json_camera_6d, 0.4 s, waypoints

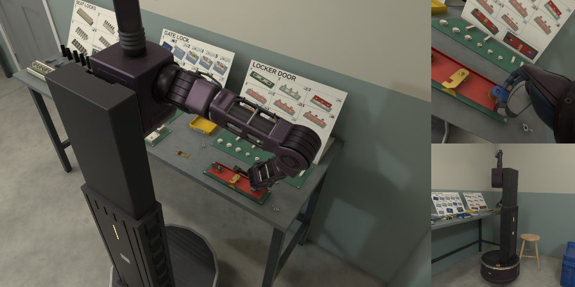R 150 154 1240, -18 63 75, 62 -52 59, 10, tips 14 23 91, 15 53 92, 5 38 53, -8 35 47, -18 35 43. Base. Camera 1803, 0 -73 -68
{"arm": {"position": [0.150, 0.154, 1.240], "rotation": [-0.765, -0.572, 0.296, 0.618, -0.525, 0.586], "gripper": 0.010, "thumb": [0.014, 0.023, 0.091], "index": [0.015, 0.053, 0.092], "middle": [0.005, 0.038, 0.053], "ring": [-0.008, 0.035, 0.047], "little": [-0.018, 0.035, 0.043]}, "base": [0.000, 0.000, 0.000]}

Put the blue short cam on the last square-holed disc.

{"arm": {"position": [0.151, 0.159, 1.245], "rotation": [-0.766, -0.571, 0.296, 0.617, -0.525, 0.586], "gripper": 0.000, "thumb": [0.014, 0.030, 0.088], "index": [0.017, 0.045, 0.089], "middle": [0.005, 0.038, 0.053], "ring": [-0.008, 0.035, 0.047], "little": [-0.018, 0.035, 0.043]}, "base": [0.000, 0.000, 0.000]}
